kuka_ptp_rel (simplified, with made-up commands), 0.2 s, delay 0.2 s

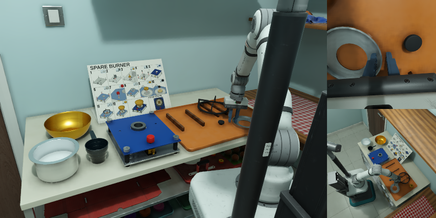R joints 16 35 107 0 39 1, 555 -142 21, -1 0 -100, 29 96 0, 20. Torso joints 435. Base. Camera -451 436 585, 89 -18 -42, -19 -98 3

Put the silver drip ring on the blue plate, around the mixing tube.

GRIP(0.0)
